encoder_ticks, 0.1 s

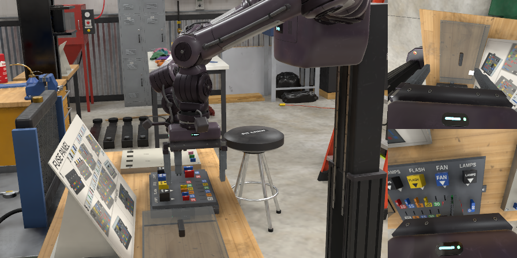R joints 63 20 -92 80 -74 -23 154, 448 -59 50, 0 0 -100, -12 -99 0, 4. L joints 102 55 -124 98 -65 4 35, 476 315 163, 0 0 -100, 99 -12 0, 110. Torso joints 938. Base. Camera 697 1354 565, -20 -94 -26, -98 22 -3
2769,2281,1006,2959,1202,1792,3795,4,3211,2671,635,3158,1307,2089,2445,110,938,0,0,2048

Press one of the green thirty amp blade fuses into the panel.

2769,2207,1001,2908,1199,1789,3819,0,3212,2671,635,3160,1306,2089,2446,110,938,0,0,2048
